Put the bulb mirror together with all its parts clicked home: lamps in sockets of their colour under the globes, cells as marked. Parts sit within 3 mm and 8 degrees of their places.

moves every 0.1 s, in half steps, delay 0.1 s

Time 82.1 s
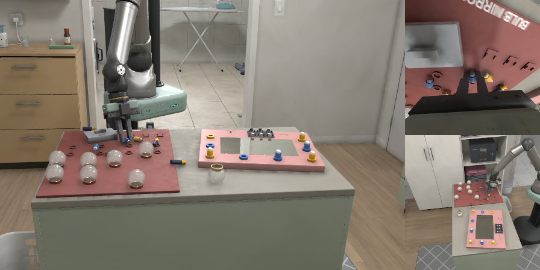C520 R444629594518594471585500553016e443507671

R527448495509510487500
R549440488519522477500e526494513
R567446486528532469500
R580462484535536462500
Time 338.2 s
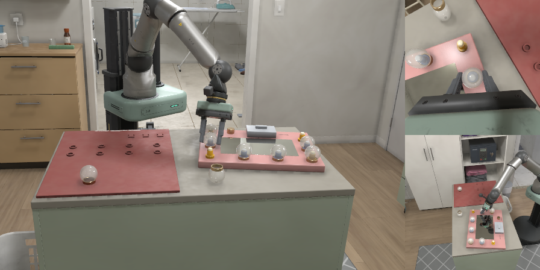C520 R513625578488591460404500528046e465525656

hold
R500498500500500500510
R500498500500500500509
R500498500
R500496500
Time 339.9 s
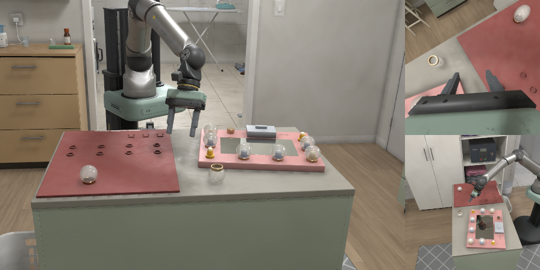C520 R486608549487588455405502532062e449528649

R408498435493504502500
R404500436494504503500
R403502440494504503500
R401502445493504502500e455532478
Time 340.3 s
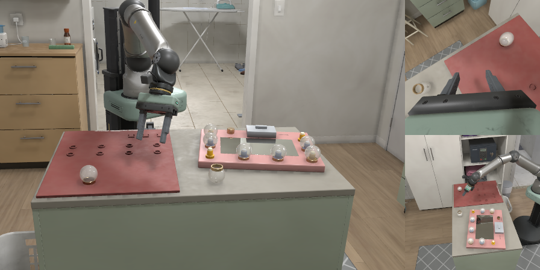C520 R465608535483586452406501535062e442535644

R400504449494504503500
R399508453494504503500
R408510459494502503500
R415512465494502503500
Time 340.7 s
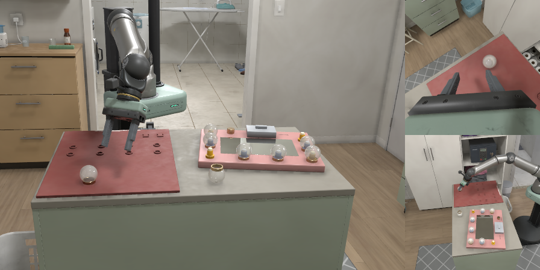C520 R443609524480584449407501537062e433542639

R435520476
R455524483497502503500
R478522491
R494518497
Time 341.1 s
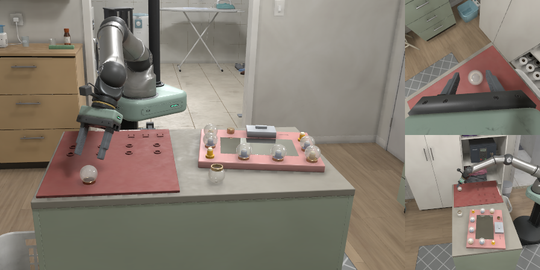C520 R430614519478582447408500538062e429548637

R499508501
R500504500
hold
hold
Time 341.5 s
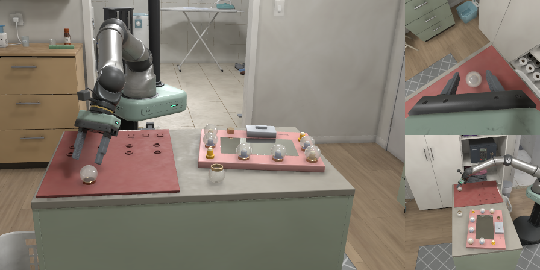C520 R430616518478582447408500538062e429548637

hold
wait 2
R500516503
R500534503
R500548500
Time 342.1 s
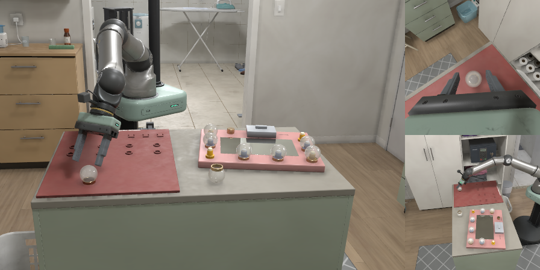C520 R430619519478582447408500538062e429549637

R500550500
R501540501
R501522501
R500510500
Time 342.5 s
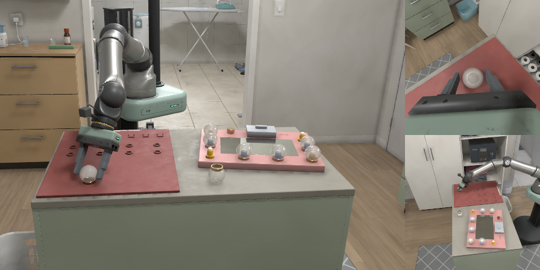C520 R430628519478582447408500538062e430552635

hold
hold
R500500500500500500488
hold
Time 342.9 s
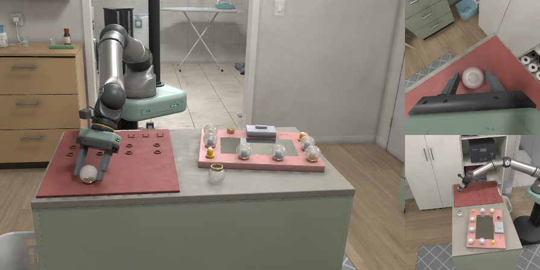C520 R430628519478582447408500538050e430552635

R500500500500500500483
hold
hold
hold
R500486500
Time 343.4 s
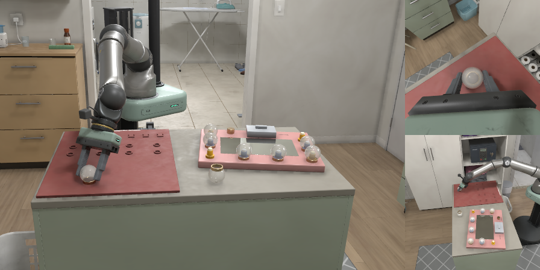C520 R430628519478582447408500538046e430552635

R504468501
R526450507
R551440512501500499500
R579446518
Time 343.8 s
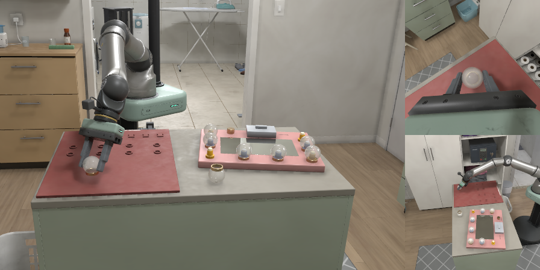C520 R436618520478582447408500538046e432547637

R593460523503502500500
R600472527503502500500
R600478533
R599482537501500499500e542478514
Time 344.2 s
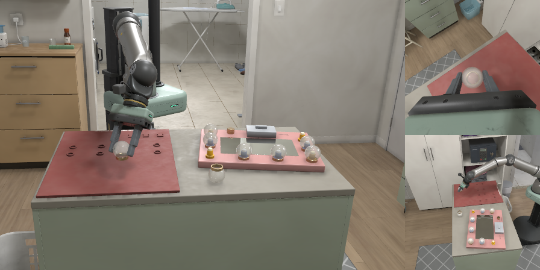C520 R457611526478583448408500539046e443540640

R599486540e544482511
R598490541501502501500e549484515
R601494547
R597496548
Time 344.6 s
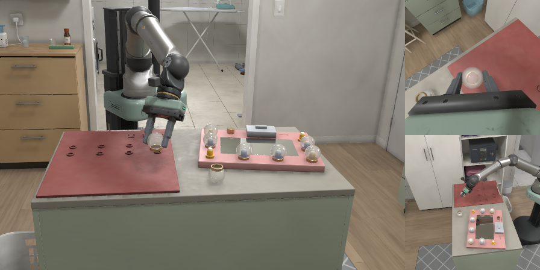C520 R480609536478583449408500540046e453537644

R594498551
R593502556
R589504557499502501500
R580508555
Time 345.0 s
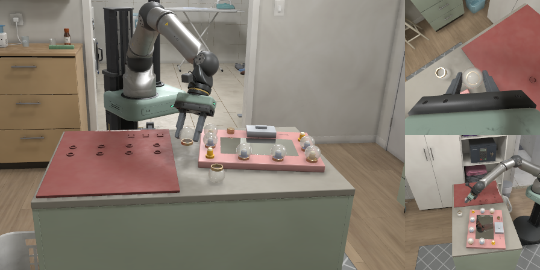C520 R498609546477583449408500540046e462534648

R570512548497500500500
R550518538
R535522527
R518522513
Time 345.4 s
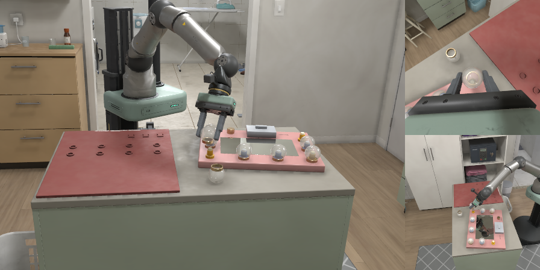C520 R512613557477582448409500541046e471533652

R504518504
R500510500
hold
hold
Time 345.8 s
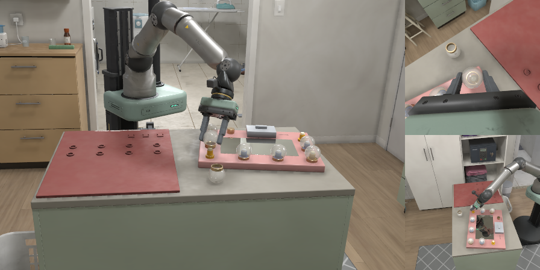C520 R513615557477582448409500540046e472533652

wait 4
R500512500
R499524501
R499532501499500501500
R500530500
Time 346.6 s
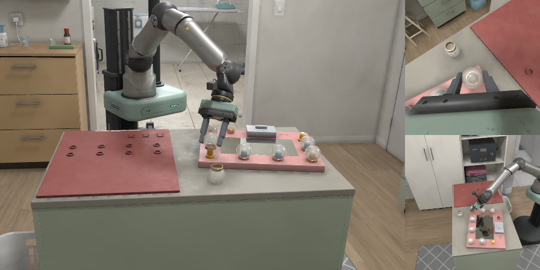C520 R513619557477582448409500541046e473535651

R501524499
R500516500
R500508500
hold
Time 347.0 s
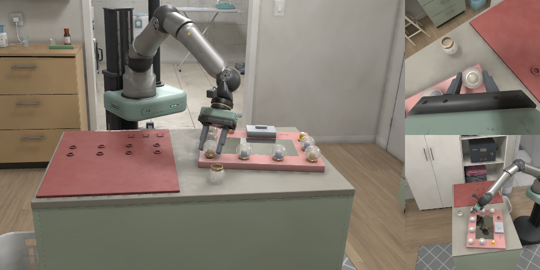C520 R513623557476582447409500540046e474537651

hold
hold
R500508500
R500518500
R500522500
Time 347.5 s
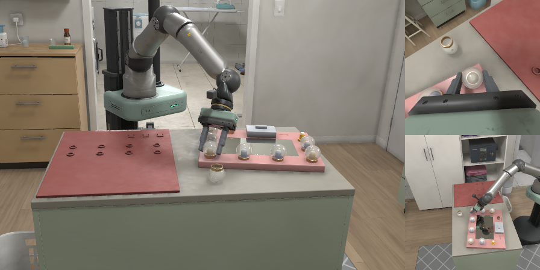C520 R513624557476582447409500540046e474537651

R500526500
hold
hold
R500512500
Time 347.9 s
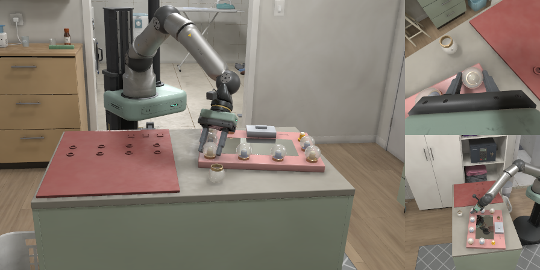C520 R513624557476581446409500540046e475537651

R500500500e488500495
R500496500
R500496500
hold
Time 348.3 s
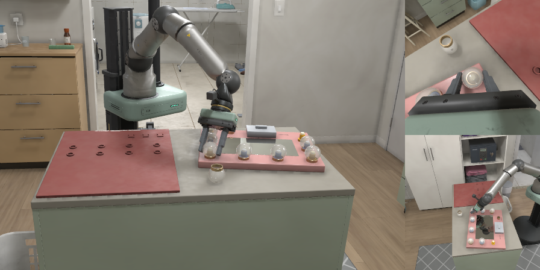C520 R513624557476582447408500540046e473537650

hold
hold
hold
R500484500
R500466500
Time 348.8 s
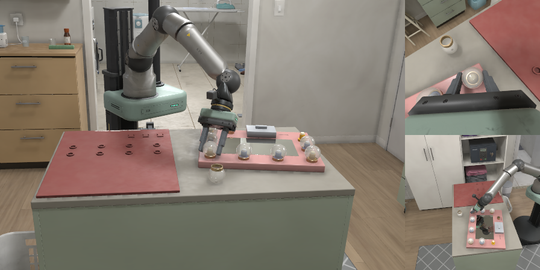C520 R513623557476582447408500540046e473536650

R507452501500498500500
R520450505500496500500
R553456513500490500500
R583468522500482500500
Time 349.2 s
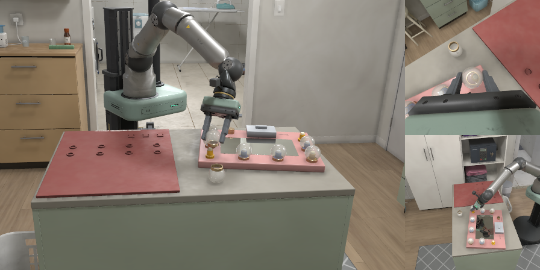C520 R518612559479582446407500537046e474533653

R600480530500478500500
R603486535500476500500
R606490538500476500500
R604492541501476499500
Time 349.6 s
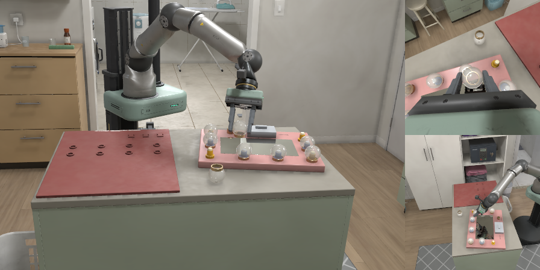C520 R541609566488582444402499520046e482535656

R601496544501476499500
R600498548500476500500
R600500551499476499500
R597502554499478499500e536522514
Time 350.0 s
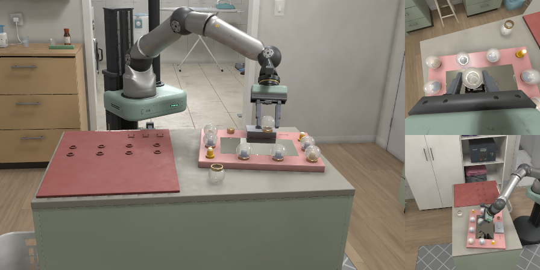C520 R564608577499582443400500501046e491539660

R594504557500478500500
R590506558500478500500
R583510557499478499500
R572514552499480499500
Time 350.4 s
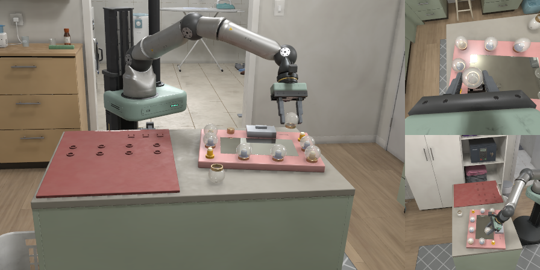C520 R584609590509582443401500484046e499544664

R554520542500486500500
R538522530500492500500
R519522515500496500500
R504516504
